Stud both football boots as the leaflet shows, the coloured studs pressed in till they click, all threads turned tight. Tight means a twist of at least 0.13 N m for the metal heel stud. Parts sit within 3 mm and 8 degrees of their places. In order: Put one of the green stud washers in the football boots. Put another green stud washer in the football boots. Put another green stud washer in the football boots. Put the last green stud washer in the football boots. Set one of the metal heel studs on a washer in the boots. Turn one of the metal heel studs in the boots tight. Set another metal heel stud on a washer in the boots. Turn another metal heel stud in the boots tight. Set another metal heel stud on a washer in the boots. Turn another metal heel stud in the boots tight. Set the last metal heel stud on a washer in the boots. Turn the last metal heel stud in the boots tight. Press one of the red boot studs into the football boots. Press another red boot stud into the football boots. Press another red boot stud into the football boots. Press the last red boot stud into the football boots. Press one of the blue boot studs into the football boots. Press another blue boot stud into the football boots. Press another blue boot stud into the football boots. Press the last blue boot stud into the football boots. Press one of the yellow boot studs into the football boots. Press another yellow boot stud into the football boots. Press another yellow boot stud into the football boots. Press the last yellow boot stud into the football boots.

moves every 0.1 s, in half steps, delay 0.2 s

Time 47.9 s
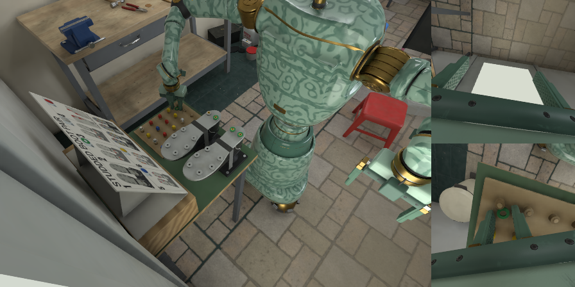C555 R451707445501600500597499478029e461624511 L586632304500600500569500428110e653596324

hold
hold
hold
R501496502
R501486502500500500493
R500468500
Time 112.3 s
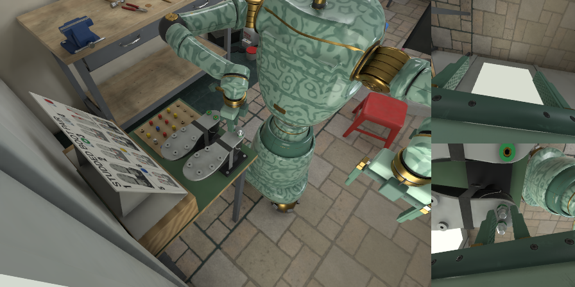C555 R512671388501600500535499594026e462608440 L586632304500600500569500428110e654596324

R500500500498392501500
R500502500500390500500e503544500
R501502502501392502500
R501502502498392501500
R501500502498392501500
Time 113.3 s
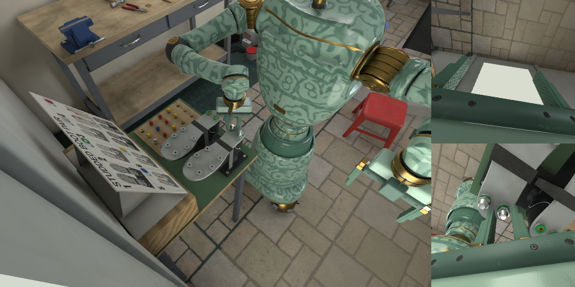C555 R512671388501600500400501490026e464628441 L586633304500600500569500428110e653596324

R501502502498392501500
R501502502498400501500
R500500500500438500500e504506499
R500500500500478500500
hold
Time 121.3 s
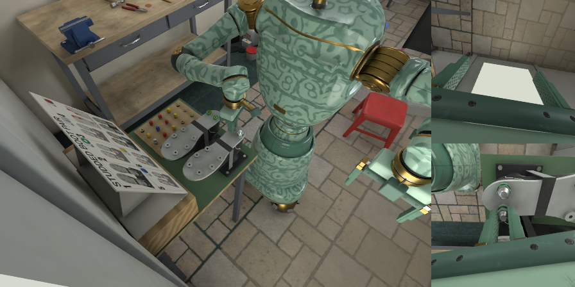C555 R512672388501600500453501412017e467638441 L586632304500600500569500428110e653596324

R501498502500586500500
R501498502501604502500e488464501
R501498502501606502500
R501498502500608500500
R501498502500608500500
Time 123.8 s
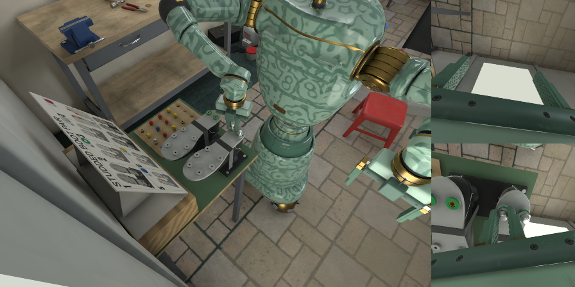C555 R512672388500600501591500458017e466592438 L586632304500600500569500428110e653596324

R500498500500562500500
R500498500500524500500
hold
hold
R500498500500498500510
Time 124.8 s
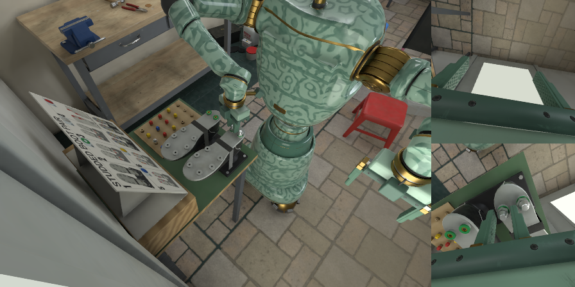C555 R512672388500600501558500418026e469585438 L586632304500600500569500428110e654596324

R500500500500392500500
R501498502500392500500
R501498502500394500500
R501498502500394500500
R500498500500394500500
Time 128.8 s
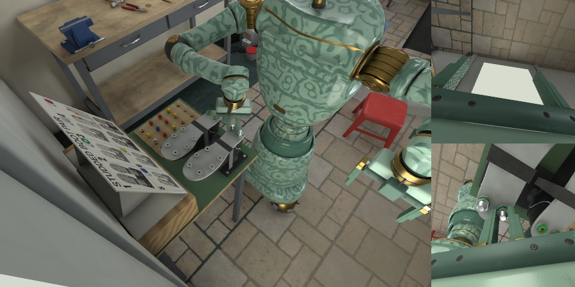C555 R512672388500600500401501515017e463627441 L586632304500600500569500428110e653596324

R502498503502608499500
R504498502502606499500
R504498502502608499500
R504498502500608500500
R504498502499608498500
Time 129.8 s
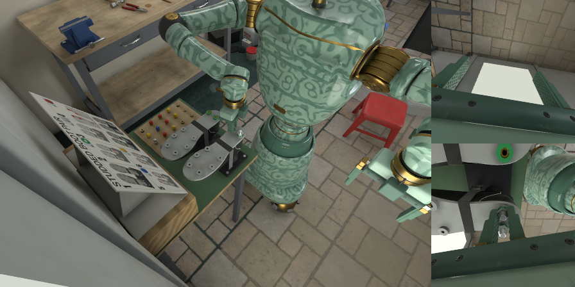C555 R512672388500600500556500583017e462607440 L586632304500600500569500428110e653596324

R503498500500608500500
R503498500500608500500
R502498499499608498500
R502498499499606498500
R502498499500608500500
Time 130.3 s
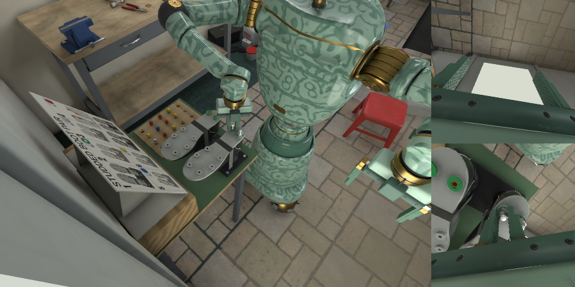C555 R512672388500600500600500497017e464597439 L586632304500600500569500428110e653596324

R502498499500608500500e512468496
R500498500500604500500
R500498500500566500500
R501498502500526500500
hold
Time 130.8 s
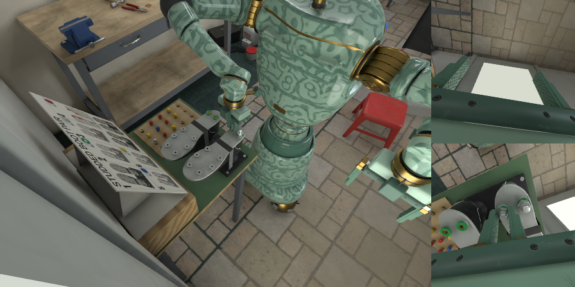C555 R512672388500600501557501418018e468588438 L586632304500600500569500428110e654596324

hold
R501498502500502500510
R501498502500502500507
hold
R500500500
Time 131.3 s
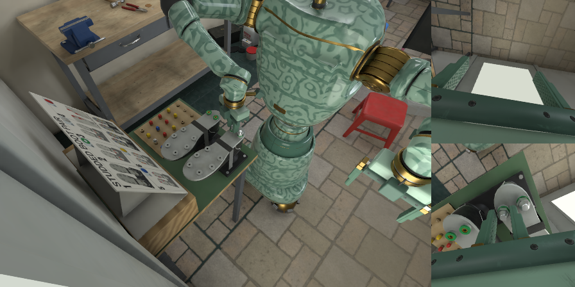C555 R512672388500600501552501415028e468586438 L586632304500600500569500428110e654596324

R500498500
R500484500
R501468502500496500500
R501454502500484500500
R500450500500466500500
R500468500500434500500
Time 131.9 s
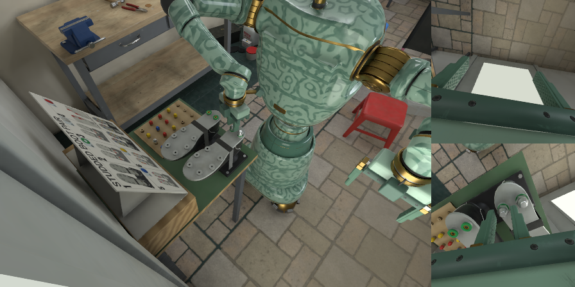C555 R512669388500600501553501415025e469584439 L586633304500600500569500428110e653596324

R500488500500404500500
R501500502500390500500
R501500502500388500500
R500500500500388500500
R496500501500394500504
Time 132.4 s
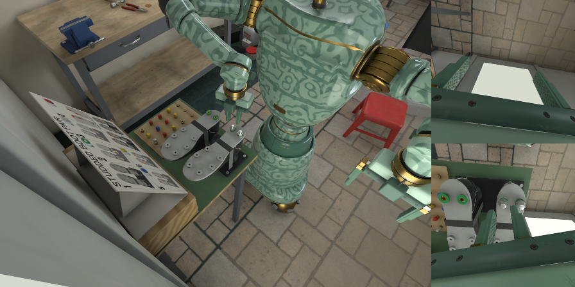C555 R512662388500600500594500467025e466588441 L586633304500600500569500428110e654596324

R482498503500424500500
R462494506500456500500
R433492510498472501500
R408494513498476501500
R393498514501474502500
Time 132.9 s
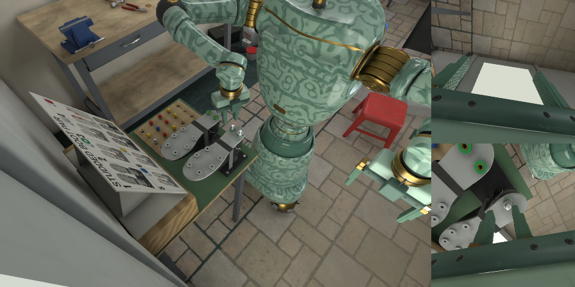C555 R508661388501600501590499544029e462597444 L586633304500600500569500428110e654596324

R393502514501474502500
R392504512501474502500
R393506514500474500500
R393506514500476500500
R395508512500476503500
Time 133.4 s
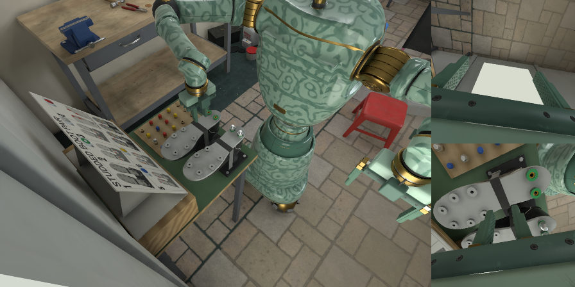C555 R481661391501600500576499564029e455603459 L586632304500600500569500428110e654596324

R398518513500474503500
R402532512500474503500
R415554510498474501500
R429574508498474501500
R442588505500474503500
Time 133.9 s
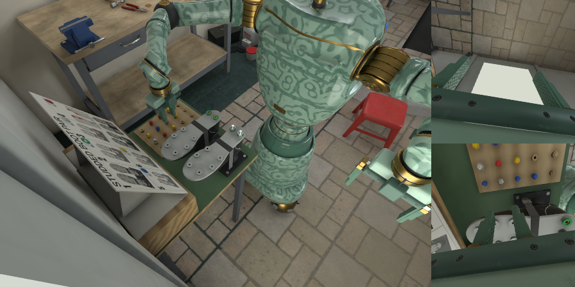C555 R453666394501600500559499581029e453611467 L586632304500600500569500428110e654596324

R451592504500474503500
R460586502498474501500
R467574502498474501500
R478554501500474503500
R490532500500476503500
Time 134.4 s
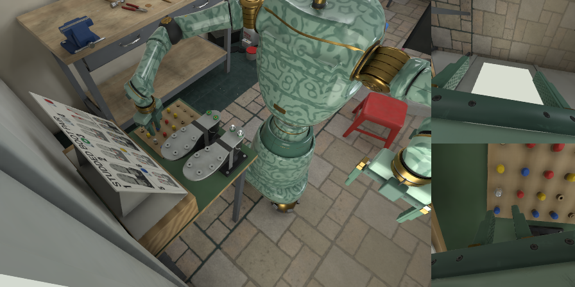C555 R437688396502600500537499593029e455625466 L586632304500600500569500428110e654596324

R499514498498486501500
hold
hold
hold
R500500500
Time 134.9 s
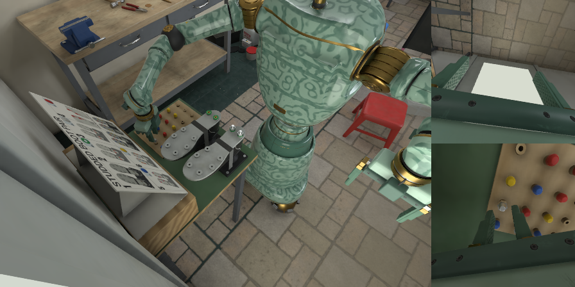C555 R434696396501600500522500598029e456630464 L586632304500600500569500428110e653596324

R500510500
R500526500
R502534499500502500500
R502528499
R500516500
R501510502
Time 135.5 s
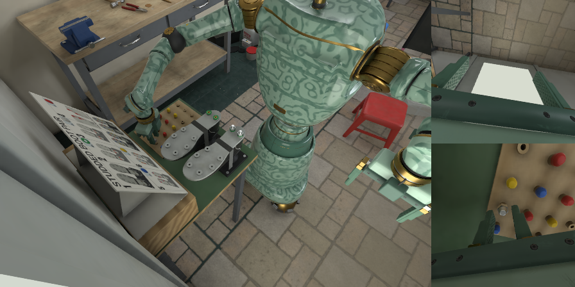C555 R434701396501600500523500597029e457633463 L586632304500600500569500428110e653596324

R501506502
hold
hold
R500498500498500501471
hold
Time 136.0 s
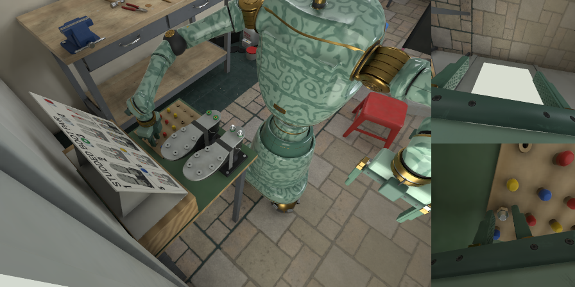C555 R434704396501600500523500597029e457634463 L586632304500600500569500428110e653596324

hold
hold
hold
R501488502
R501474502
R506450501
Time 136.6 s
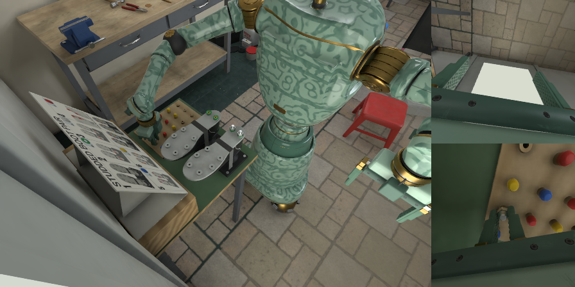C555 R434704395500600499523500597017e457634463 L586632304500600500569500428110e653596324

R514430502502498499500
R530418503502484499500
R544414505502470499500
R551412505502462499500
R554412505502460499500
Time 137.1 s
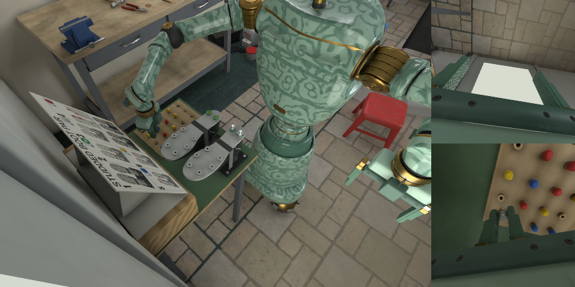C555 R437690396500600500518500598017e455628467 L586632304500600500569500428110e653596324

R561420505502462499500
R570426508502460499500
R582446510502460499500
R593462509500460497500
R600480508500462497500
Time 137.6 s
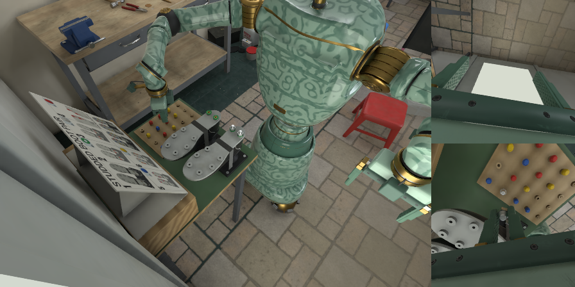C555 R452668397500600500483500599017e453617470 L586633304500600500569500428110e653596324

R603492509502462499500
R604498510502460499500
R601498510502460499500
R592498510502460499500
R580498508500460497500
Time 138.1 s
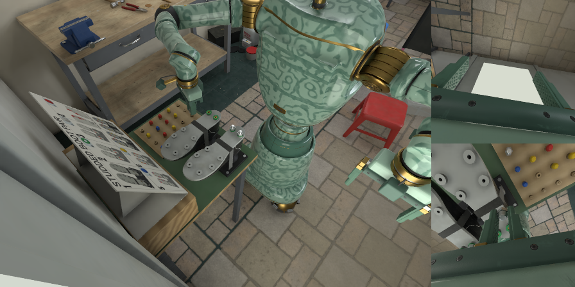C555 R478663400500600500449500586017e453614468 L586633304500600500569500428110e653596324

R558498505500460497500
R535500504500458500500
R517500503500440500500
R506500501500420500500
R501500502500408500500
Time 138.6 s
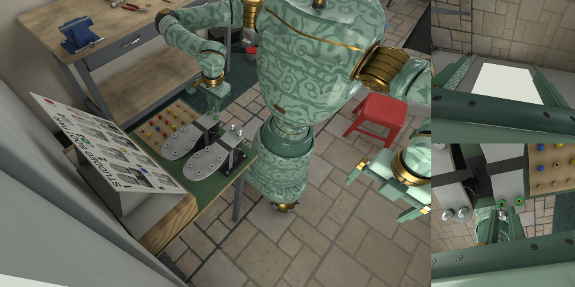C555 R496662402500600500421500561017e454615461 L586632304500600500569500428110e653596324

R500500500500408500500
R500498500500408500500
R501500502500408500500e506536495
R501500502500406500500
R500500500500414500500
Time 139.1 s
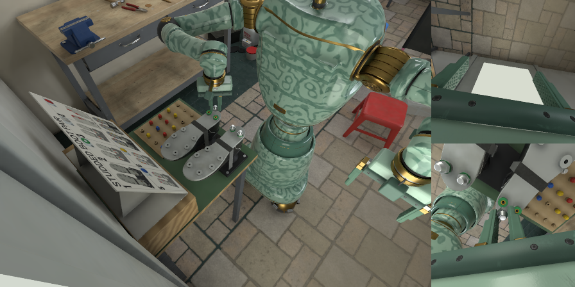C555 R497662402501600500401501485017e455622460 L586632304500600500569500428110e653596324

R500500500500446500500
R501500502501480502500
hold
hold
R500518500
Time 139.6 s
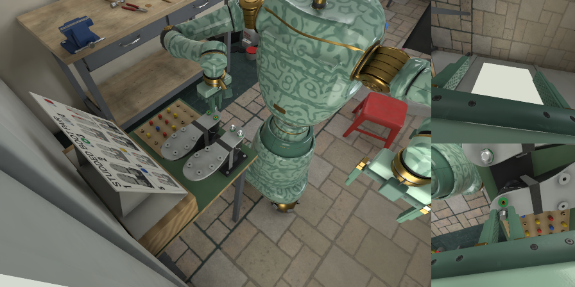C555 R497662402501600500426501432017e456628459 L586632304500600500569500428110e654596324

R500534500
R501536502
R501528502
R501520502e506526505
R500512500
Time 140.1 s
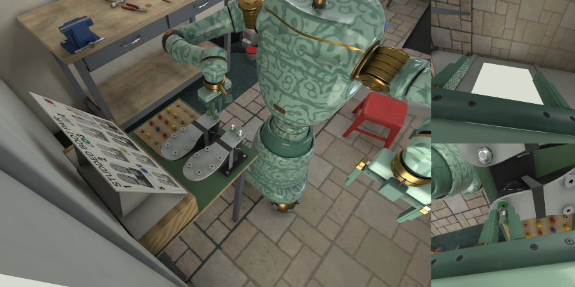C555 R497668402501600501426501432017e457633460 L586633304500600500569500428110e654596324

R500510500
R501510502500508500500
R501506502500546500500
R501504502500588500500
R501504502500608500500e491474504
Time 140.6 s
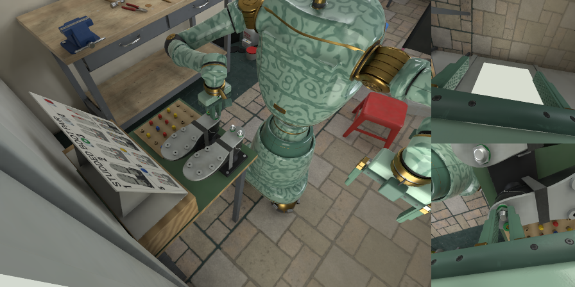C555 R497672402501600500425501434017e459637461 L586632304500600500569500428110e653596324

R501504502500612500500
R501504502500612500500
R503504500500612500500
R503504500500614500500
R503504500500614500500e494474502
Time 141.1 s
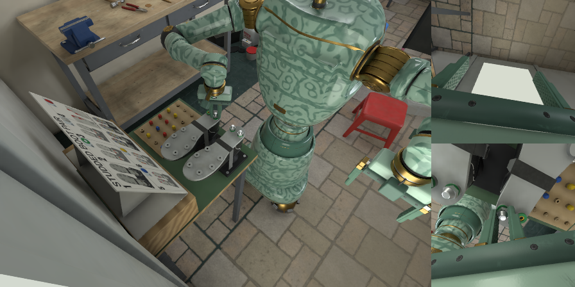C555 R497672402500600500402500520017e456629461 L586632304500600500569500428110e653596324

R503504500500614500500
R503504500500612500500
R503504500499612498500
R503504500499612498500
R503504500500612500500
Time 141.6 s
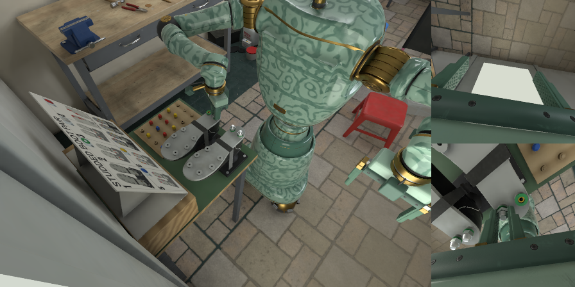C555 R497672402500600500468500595017e455620461 L586632304500600500569500428110e653596324

R503504500500612500500
R503504500499612498500e500478500
R503504500499614498500
R503504500499614498500
R503504500499612498500
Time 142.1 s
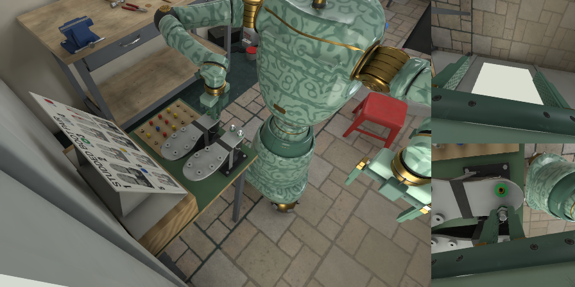C555 R497672402500600500565500576017e454611461 L586632304500600500569500428110e653596324

R503504500499614498500
R501504502499612498500
R501504502499612498500
R501504502500614500500
R501504502500614497500
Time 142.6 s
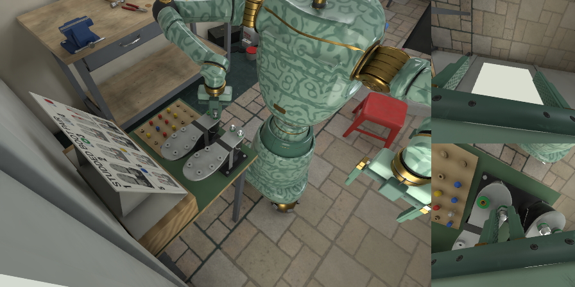C555 R496672402500600500598500482017e455603460 L586632304500600500569500428110e653596324

R501502502499606498500e506478495
R501498502500566500500
R501492502
hold
R501490502500502500500
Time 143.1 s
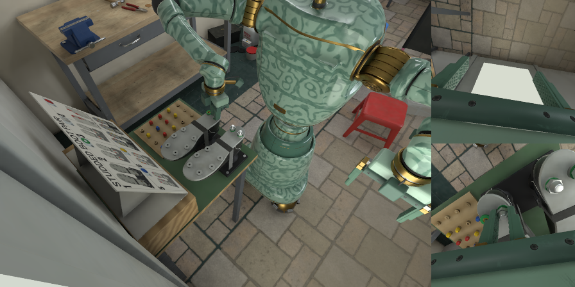C555 R496672402500600500547500411017e456596459 L586633304500600500569500428110e654596324

hold
hold
R501490502500500500510
R501490502500500500509
hold
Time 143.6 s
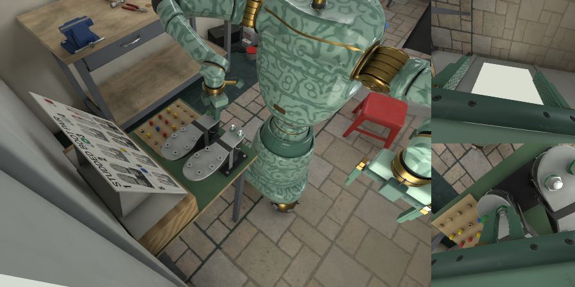C555 R496672402500600500544500410017e456596459 L586632304500600500569500428110e654596324

R501500502
R500502500502492499500
R501500502500454500500
R501498502500416500500
R501500502500396500500
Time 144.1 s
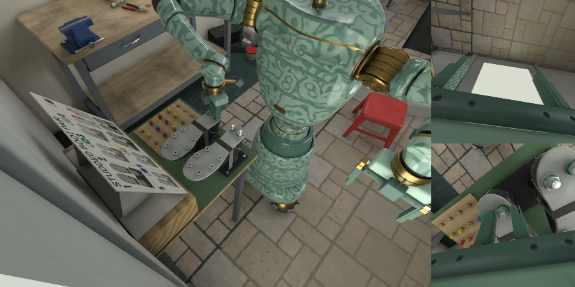C555 R496671402500600501546500411026e457595459 L586633304500600500569500428110e653596324

R501500502500392500500
R501498502500392500500
R501498502500392500500e495534504
R500498500501392502500
R500498500501392502500
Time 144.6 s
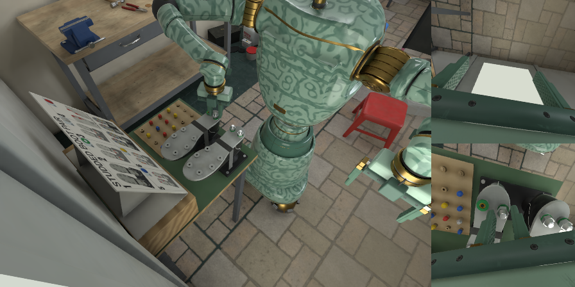C555 R497670402501600500598499482026e455602461 L586632304500600500569500428110e653596324

R500498500500392500500
R501500502500394500500
R501500502500392500500e498536504
R500500500500392500500
R500502500500392500500
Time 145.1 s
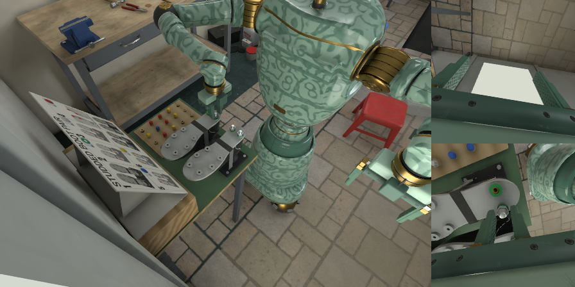C555 R497670402501600501568499573026e454610461 L586632304500600500569500428110e654596324

R501502502498392501500
R501502502498394501500
R500502500500394500500e504536499
R500500500500394500500
R501500502500394500500
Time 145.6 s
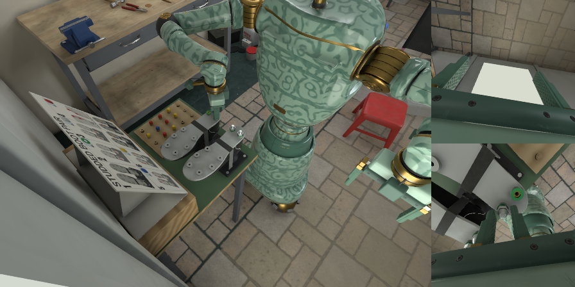C555 R497670402501600500474500596026e454619461 L586632304500600500569500428110e654596324

R501502502500392500500
R500502500500392500500e508538497
R500500500500392500500
R500502500498392501500
R501502502500392500500e510538497
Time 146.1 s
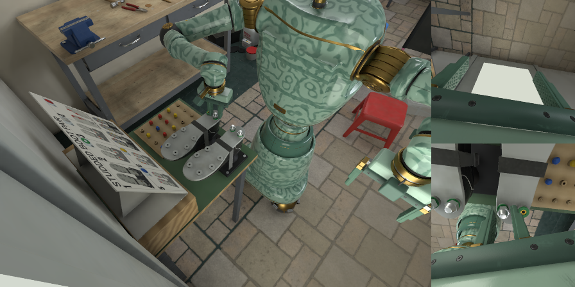C555 R497671402501600501404501530026e456628461 L586632304500600500569500428110e654596324

R501502502500394500500
R502500499500392500500
R502500499500400500500e508516497
R501500502500438500500
hold
